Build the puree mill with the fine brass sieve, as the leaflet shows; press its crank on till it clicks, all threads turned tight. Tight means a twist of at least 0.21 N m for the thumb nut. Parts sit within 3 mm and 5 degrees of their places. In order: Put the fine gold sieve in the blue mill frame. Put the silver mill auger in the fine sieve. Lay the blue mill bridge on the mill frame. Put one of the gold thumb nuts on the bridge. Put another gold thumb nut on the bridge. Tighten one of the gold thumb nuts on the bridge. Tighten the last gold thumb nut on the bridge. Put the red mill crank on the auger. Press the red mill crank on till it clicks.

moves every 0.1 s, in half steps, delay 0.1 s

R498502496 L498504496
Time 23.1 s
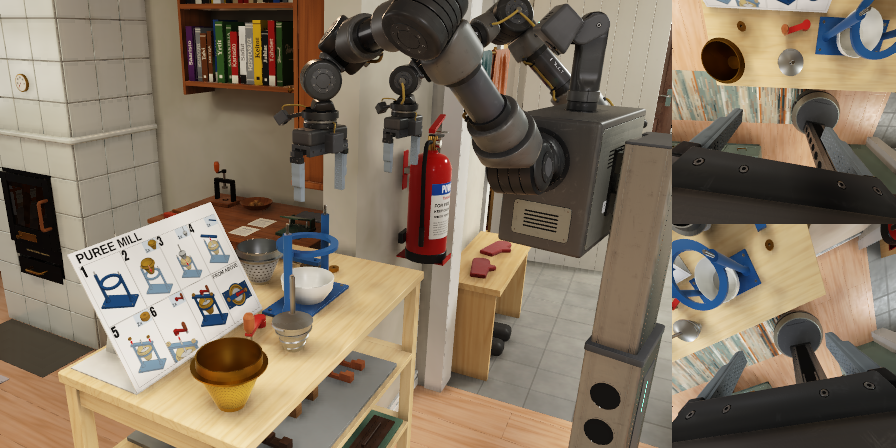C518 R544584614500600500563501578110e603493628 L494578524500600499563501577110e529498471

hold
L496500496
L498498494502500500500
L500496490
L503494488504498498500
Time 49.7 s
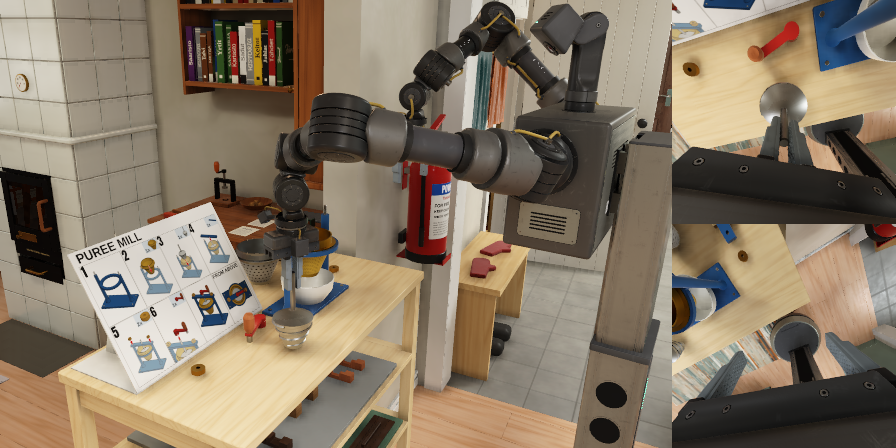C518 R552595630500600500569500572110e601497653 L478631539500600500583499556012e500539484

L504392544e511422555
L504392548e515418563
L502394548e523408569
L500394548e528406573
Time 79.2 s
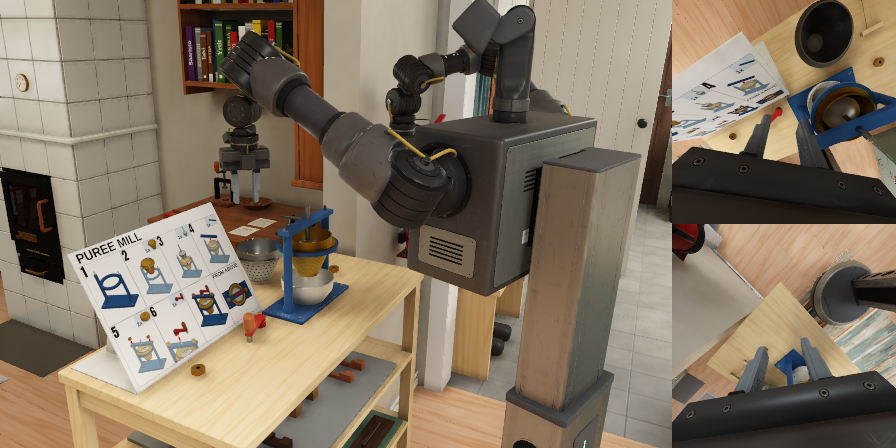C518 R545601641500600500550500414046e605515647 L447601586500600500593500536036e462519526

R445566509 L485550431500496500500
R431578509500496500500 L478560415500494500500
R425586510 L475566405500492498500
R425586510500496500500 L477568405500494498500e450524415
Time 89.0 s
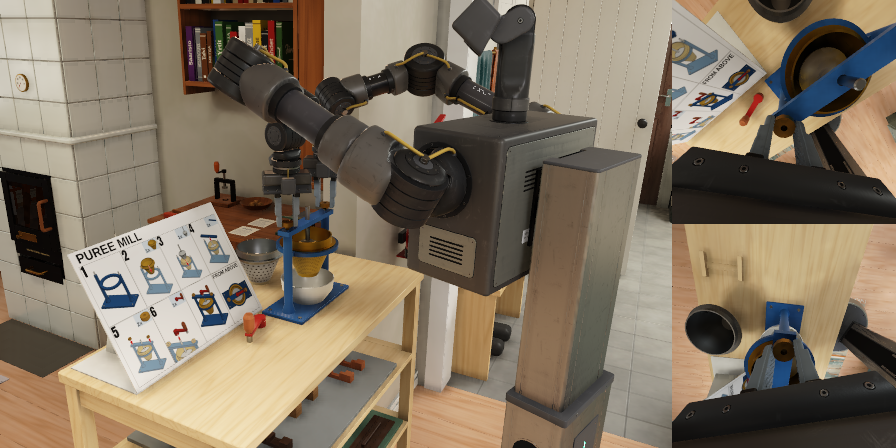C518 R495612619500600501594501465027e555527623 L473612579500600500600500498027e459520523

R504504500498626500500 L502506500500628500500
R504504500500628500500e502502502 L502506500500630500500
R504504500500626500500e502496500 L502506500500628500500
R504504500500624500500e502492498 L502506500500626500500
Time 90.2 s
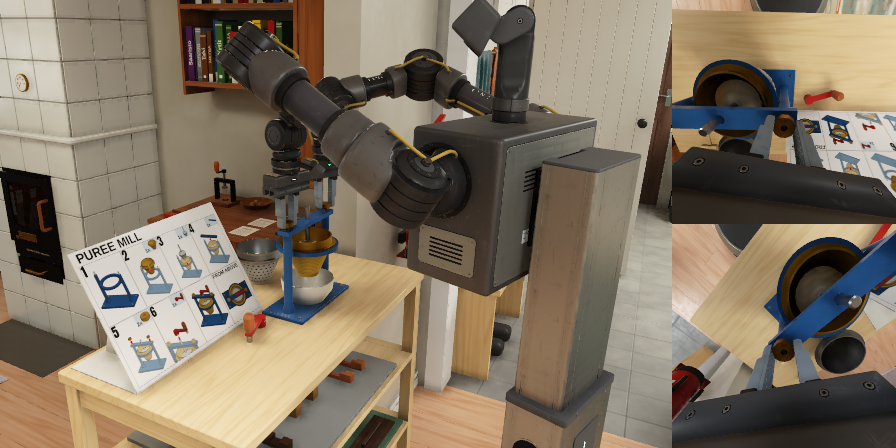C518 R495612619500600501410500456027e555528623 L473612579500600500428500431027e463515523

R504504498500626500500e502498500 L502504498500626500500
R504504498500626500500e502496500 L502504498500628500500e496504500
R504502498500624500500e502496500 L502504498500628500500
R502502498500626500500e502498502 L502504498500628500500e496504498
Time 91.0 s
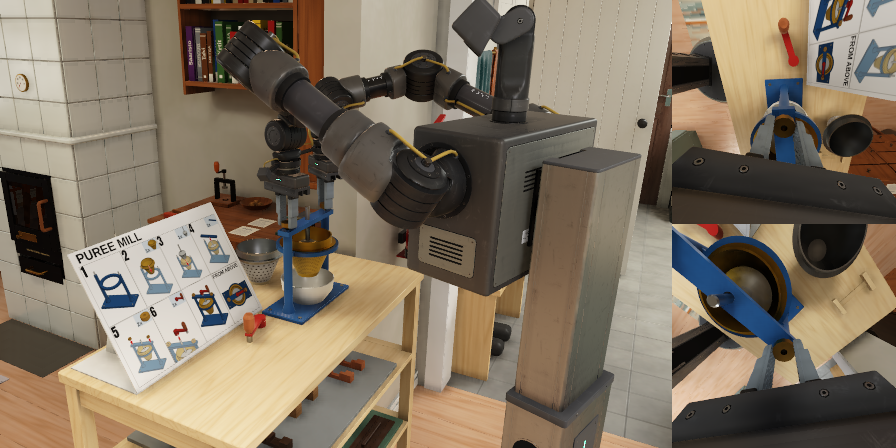C518 R495612619500600500471500596027e555528623 L473612579500600500444500583027e463515523

R502502498500624500500e504498502 L502504498500626500500
R502502500500626500500 L500504498500626500500
R502502500500618500500e502504504 L500504498500620500500
R502502500500582500500 L500504498500584500500
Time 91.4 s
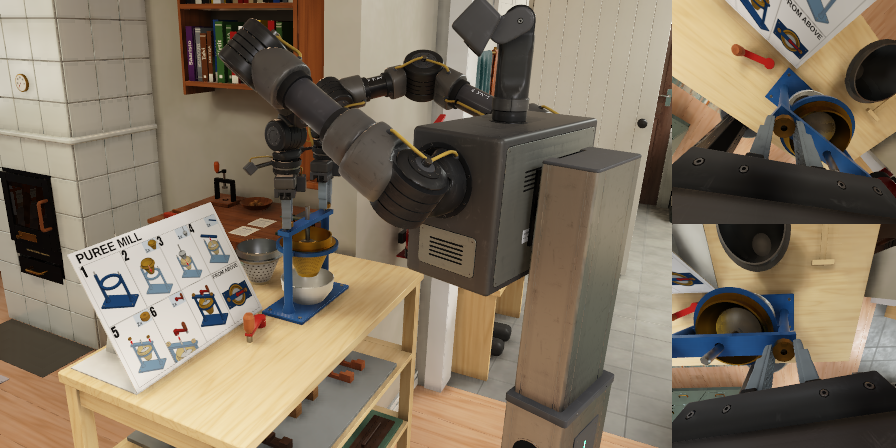C518 R495612619500600500548500588027e555530624 L473612579500600500521500598027e465512524

R502502500500540500500
L500504498500508500500
hold
hold
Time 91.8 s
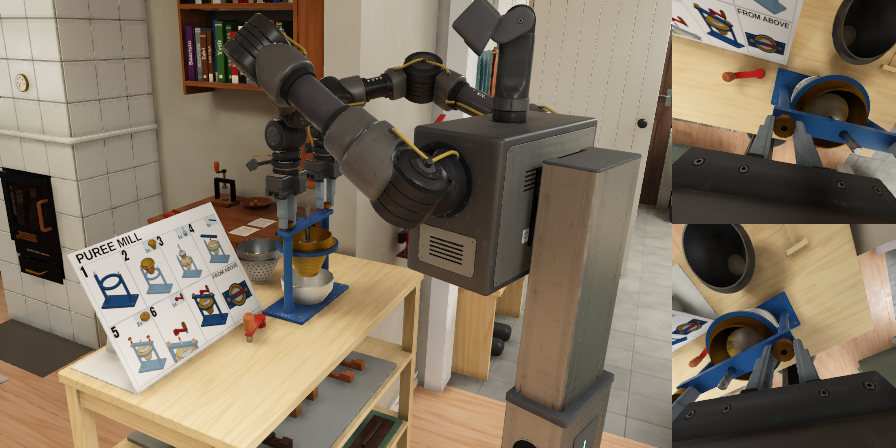C518 R495612619500600500569500572027e555530624 L473612579500600500547500588027e466511524

R502502500500498500521 L500504500500498500521
R502504500500490500500 L500504500500490500500
R502504500500452500500e504482492 L500504500500454500500
R502502500500414500500 L502500500500414500500
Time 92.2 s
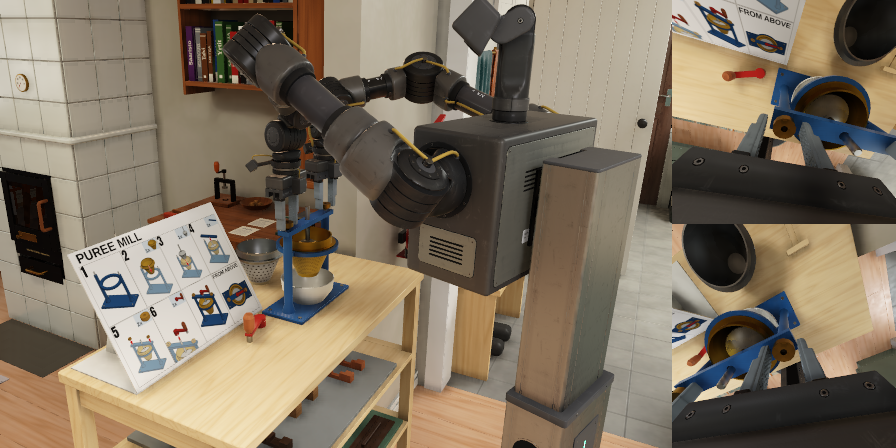C518 R495613619500600500562500579048e555529624 L473613579500600500538500593048e465512524

R500500500500386500500 L502500500500386500500
R500500498500380500500 L500500500500380500500
R500502500500380500500e503466480 L500504500500380500500
R500502500500382500500 L500504500500380500500
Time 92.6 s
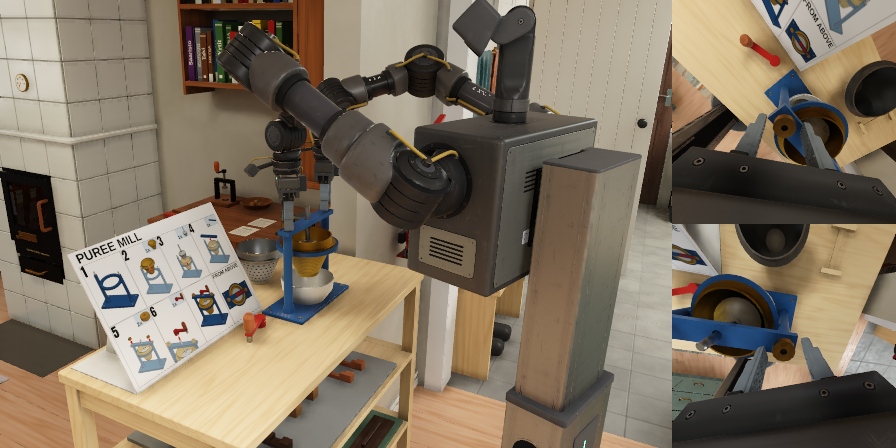C518 R495612619500600500491500600048e556524621 L473613579500600500465500594048e462516523

R500502500500380500500 L500502500500380500500
R500502498500380500500 L500500500500380500500
R502502498500380500500e502488494 L500502500500380500500
R502502500500380500500e504496502 L500504500500380500500
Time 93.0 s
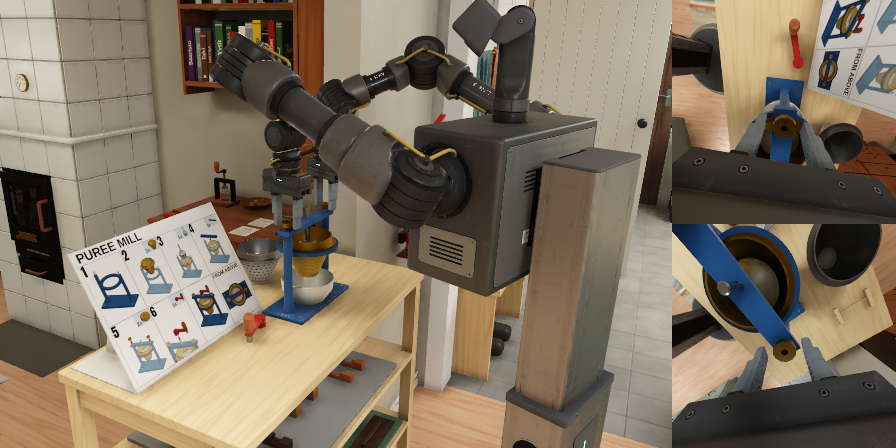C518 R495613619500600500424500565048e555520618 L473612579500600500409500541048e459520522

R500502502500380500500e504500504 L500504500498380500500
R500502502500380500500e502500502 L502502500498380500500
R500502500500380500500 L502502500500378500500
R500502500500380500500e502494498 L500502500500380502500e494510498
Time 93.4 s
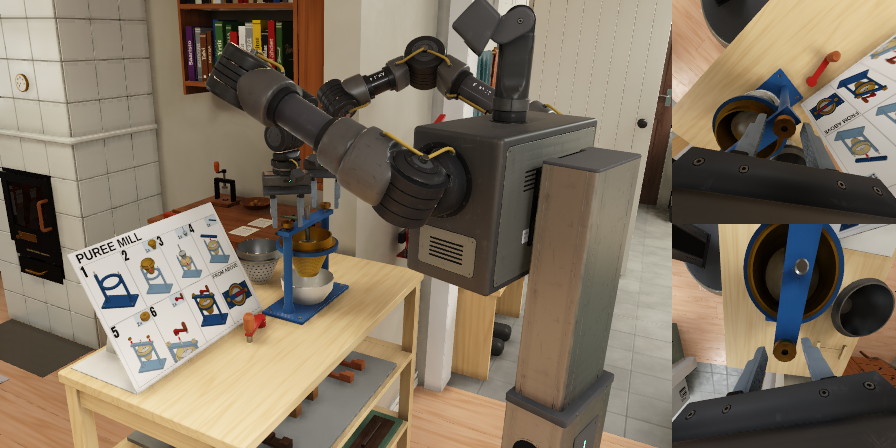C518 R495612619500600500400500492048e556520618 L473613579501600500406500465048e457524522

R500502498500380500500e502496498 L500502498500380500500e502498500
R500502500500380500500e502500504 L500502498500380500500e506490500
R500502500500380500500e502498500 L502502500500380500500
R500502500500380500500e502496500 L500502502500380500500e502498500
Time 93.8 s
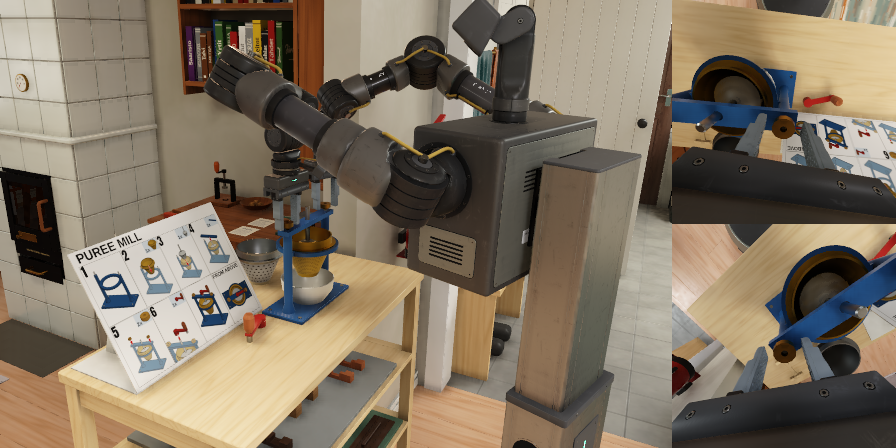C518 R495612619500600500435500424048e556520618 L473613579500600500458500409048e456524522

R500502500500378500500e502496498 L500502500500380500500e502496500
R500502500500380500500e502494498 L500502498500380500500
R500502500500380500500e502494498 L502502498500380500500e502496500
R502502500500380500500e502498500 L500502500500380500500e504494500
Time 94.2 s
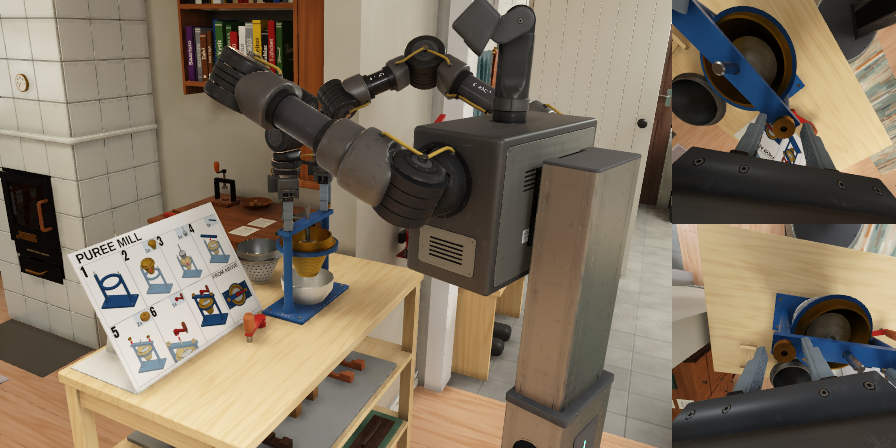C518 R495613619500600500498500400048e556520618 L473613579500600500525500403048e456525522

R500502500500380500500e502498500 L500502500500380500500
R502502500500380500500e502496498 L500502500500378498500e502498500
R500500500500378500500e502494498 L500502500500378498500e502494500
R500502498500378500500e502496498 L500502500500378500500
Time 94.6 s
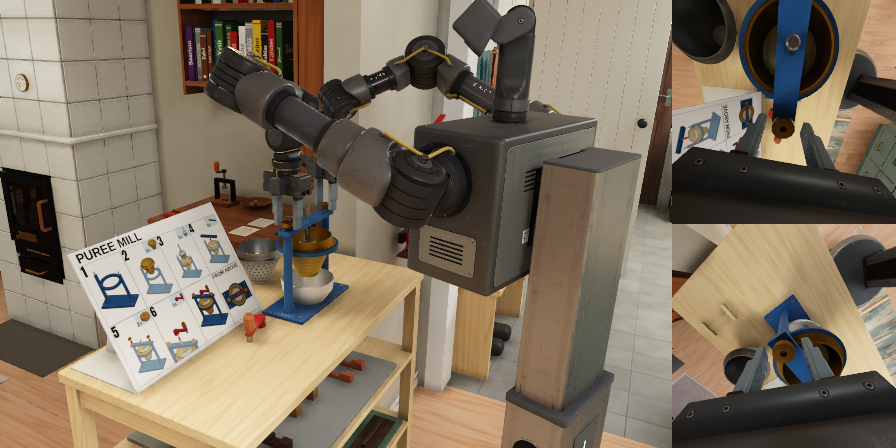C518 R495613619500600500576500435048e556520618 L473613579500600500591500458048e456525522

R500502500500380500500e500494496 L502500500500380500500e502496500
R500502500500388500470 L502502500500388500470e502494498
R500500500500424500500 L500502500500426500500
R500502498500476500500 L500502498500476500500
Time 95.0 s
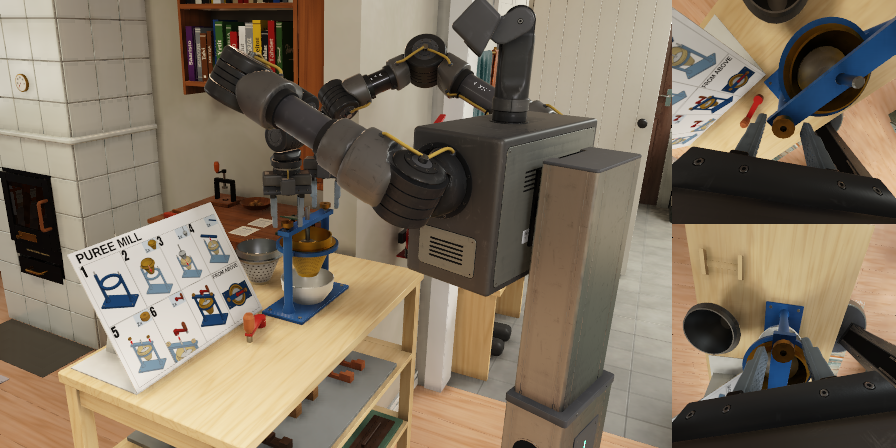C518 R495612619500600500600500494044e556519617 L473613579500600500598500522043e457524522

R502502498500540500500 L500502498500540500500
R502502500500588500500 L502502500500588500500e510480500
R502502500500616500500 L502502500500614500500
R502502500500624500500 L502502500500620500500
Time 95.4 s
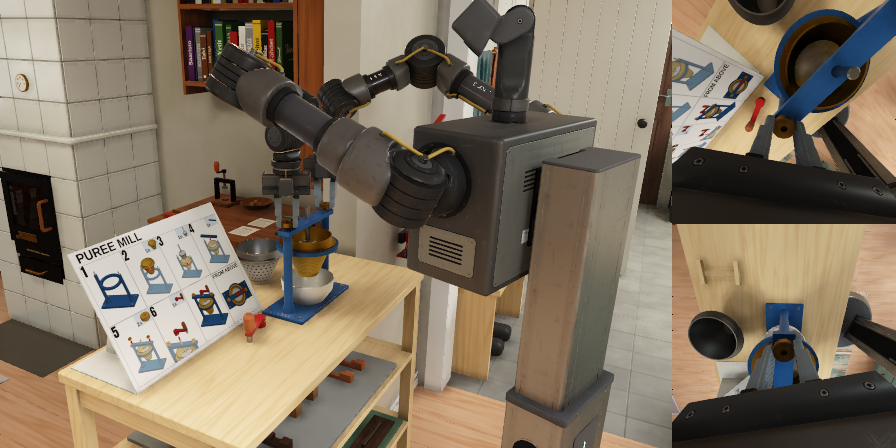C518 R495612619500600501594501467027e556520618 L473613579500600500600500493027e457523522

R502502500498624500500 L502502500500622500500e516476501
R502502500498622500500 L502502500500622500500
R502502500500622500500 L502502500500622500500
R502502500500622500500 L502500500500622500500
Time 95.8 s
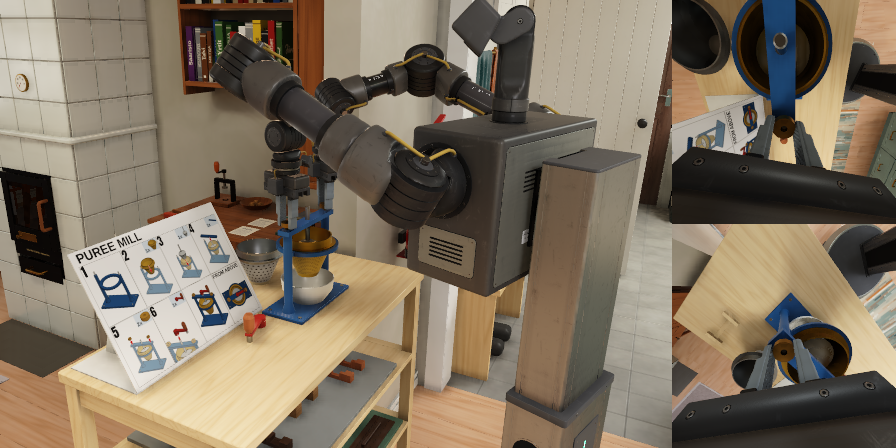C518 R495612619500600501532500405027e555527622 L473613579500600500557500418027e460519523

R502502500500622500500e502510508 L502500500500622500500e518474503
R502502500500624500500e502500502 L502500500500624500500
R504502500500624500500e502496500 L502500500500624500500e510486500
R504502500500624500500e504496500 L502500500500622500500
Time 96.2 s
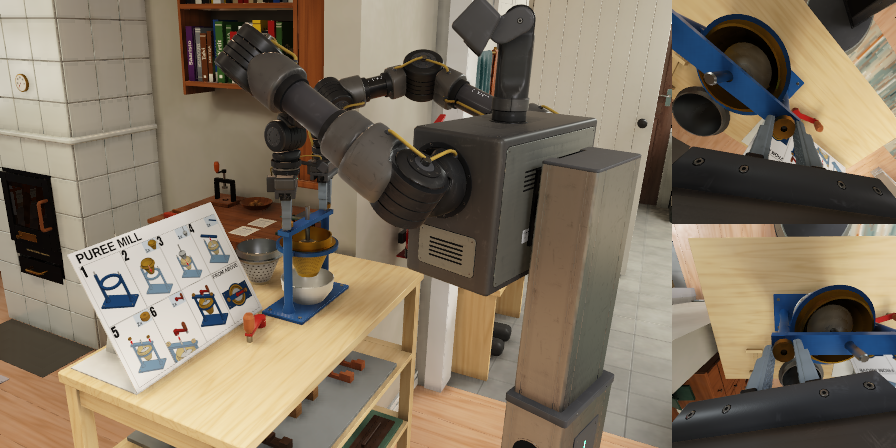C518 R495612619500600500463500407027e555528623 L473613579500600500491500400027e462516523

R502502500500624500500e504492500 L502500500500622500500e504494498
R502502500500622502500e502496500 L502500500500622500500e500496498
R502502500500622502500e502494500 L502500500500622500500
R502502500500622500500e502498502 L502500500500622500500e498500496
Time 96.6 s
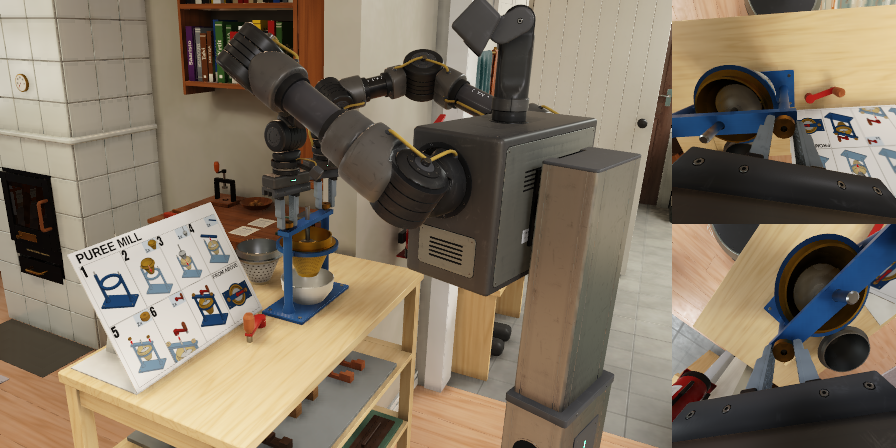C518 R495612619500600500404500471027e555528623 L473613579500600500417500444027e463515523

R504502500500622500500e502496500 L502500500500622500500
R504502500500622500500e502496502 L502500500500622500500e500496496
R504502500500622500500e502496500 L502500500500622500500e500498496
R504502500500622500500e502496500 L502500500500622500500
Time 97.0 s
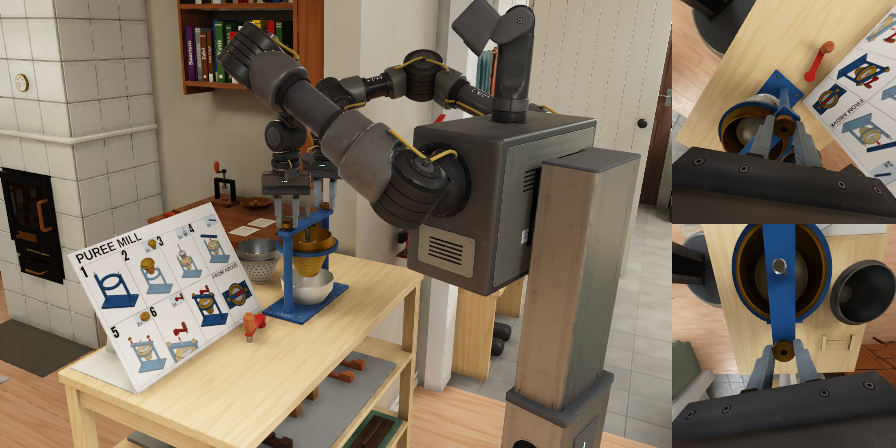C518 R495613619500600500412500548027e555528624 L473613579500600500402500520027e463515523

R502502500502624500500e502494498 L502500500500622500500e498500496
R502502500500624500500e500498500 L502500500500622500500
R502502500500624500500e502496498 L502500500500622500500e500494496
R502502500502624500500e502498500 L502500500500624500500e500496496
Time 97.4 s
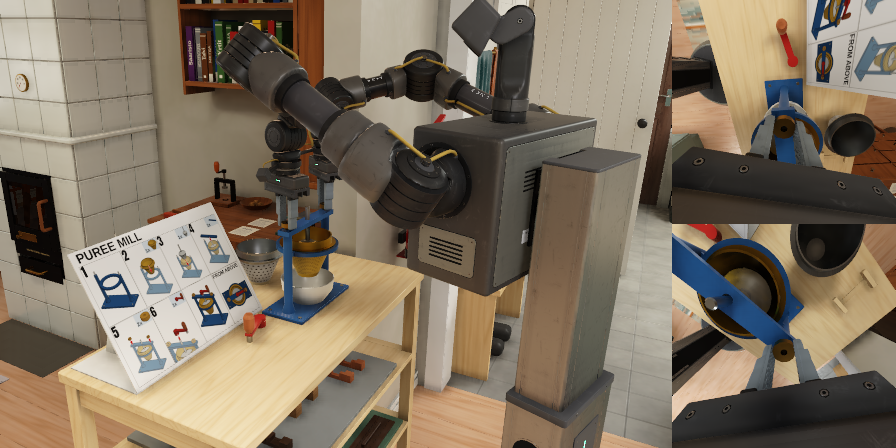C518 R495613619500600500474500597027e555529624 L473613579500600500446500584027e463515524

R504502500502622500500e500496498 L502500500500622500500
R504502500500622500500 L502500500500622498500
R504500500500622500500e500502502 L502500500500622500500
R504500500500616500500 L502500500500616500500
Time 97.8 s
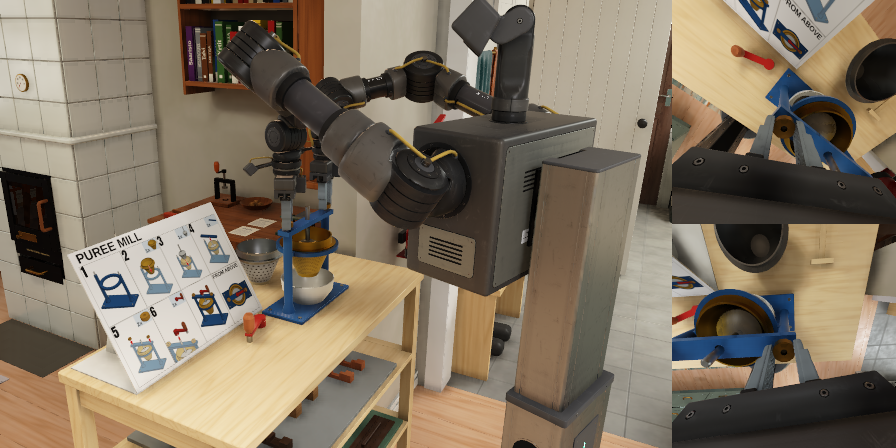C518 R495613619500600500550500586027e555530625 L473613579500600500522500598027e464513524

R504500500500580500500e500498500 L502500500500580500500
R502500500500538500500
hold
hold
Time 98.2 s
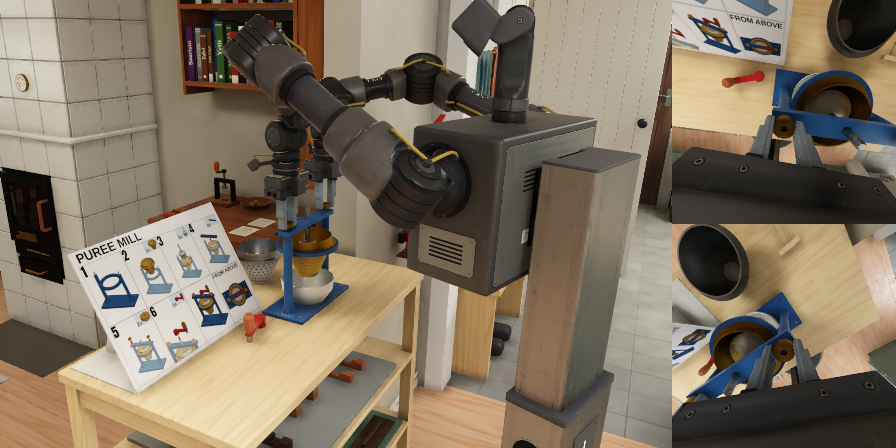C518 R495613619500600500577500564027e555530625 L473613579500600500554500584027e466512524

hold
hold
R504500500 L502498500
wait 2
R504500500500498500521 L502498498500498500521
R504500500500490500500 L502500498500490500500
R504500500500454500500 L502500498500454500500
R504500500500414500500 L504500498500414500500
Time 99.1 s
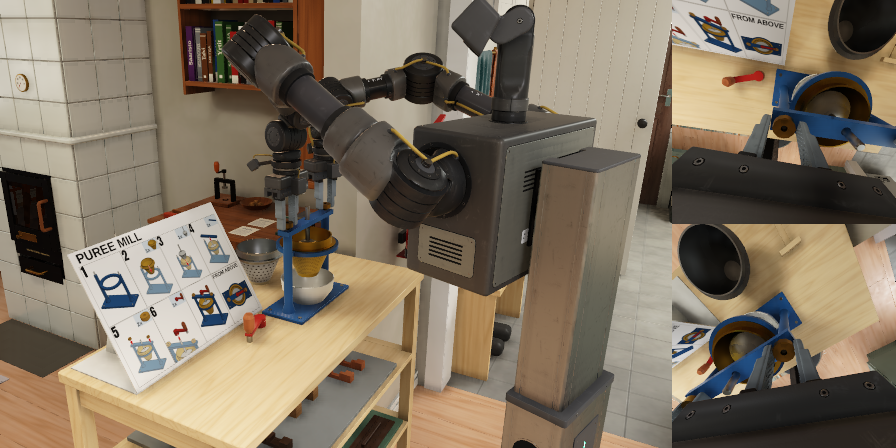C518 R495612619500600500571500570042e556530625 L473613579500600500546500589048e465512524

R502502498500386500500e499470482 L502502500500386500500
R500502498500380500500 L500504500500382500500
R498502498502380500500 L498504500500380500500
R500502500502380500500 L500502500500380500500
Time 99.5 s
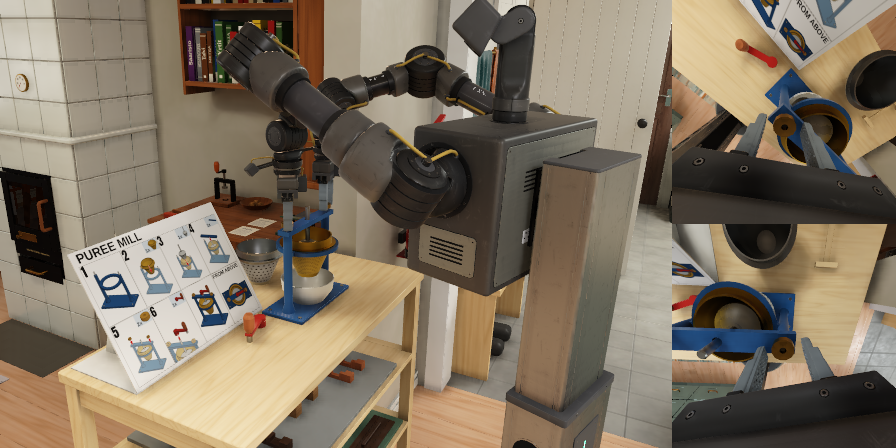C518 R495612619500600500503500600048e556525622 L473613579500600500473500596048e462516523

R500502500500380500500e499468478 L502502500500380500500e488514495
R502502502500378500500 L502502500500378500500
R502502500500380500500e501480486 L500502500500380500500
R500502498500380500500e500492494 L500502500500380500500
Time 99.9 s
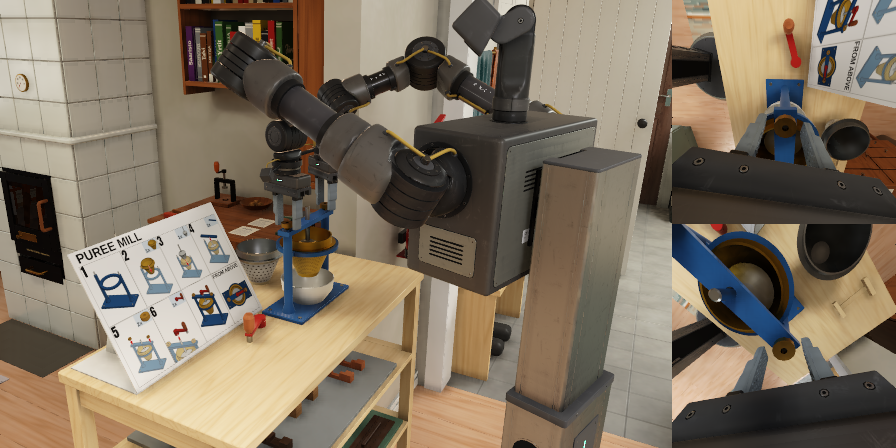C518 R495613619500600500431500573048e556520619 L473613579500600500413500549048e459520523

R498502498500382500500e500496496 L500502500500380500500
R500502500500380500500e500496498 L500502500500380500500
R500502500500380500500e502498500 L500502500500382500500
R500500500500380500500e502500502 L500502500500380500500
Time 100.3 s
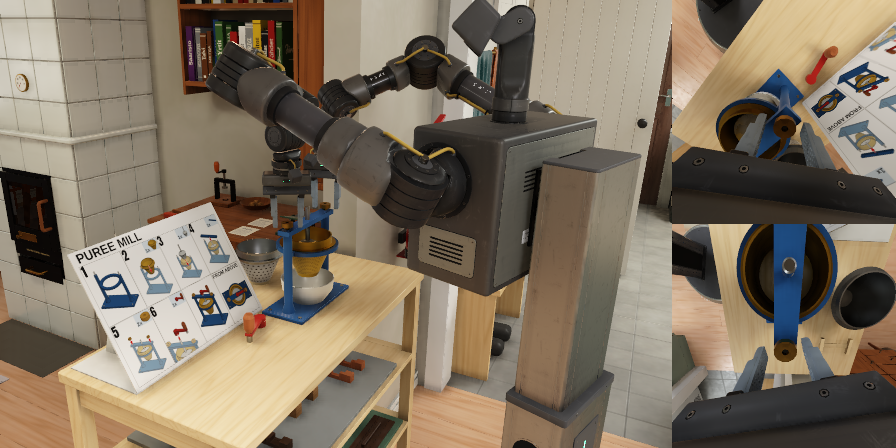C518 R495613619500600500400500503048e556520618 L473613579500600500404500473048e457524522

R500502500500380500500 L502502500500380500500e496508500
R502502500500380500500e502494498 L500502500500380500500e504492500
R502502500500380500500e502496500 L500502498500380500500
R502500500500380500500e502500502 L500502498498380500500e502498500
